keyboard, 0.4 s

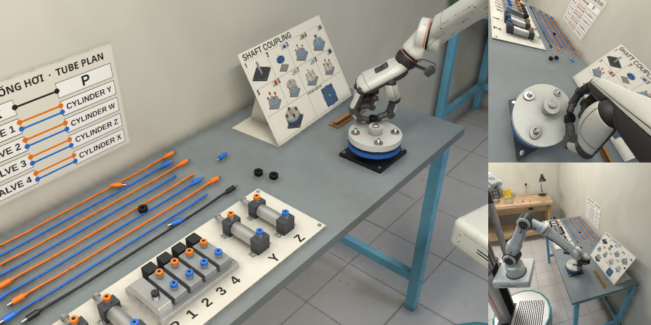R 342 802 1381, 0 100 0, -100 0 7, 8, tips 19 44 155, 31 84 156, 9 63 99, -14 59 88, -31 59 79. Base. Camera 880, -2 56 83, 100 4 0

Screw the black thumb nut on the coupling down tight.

> thumb 2 -9 2 index -4 9 3
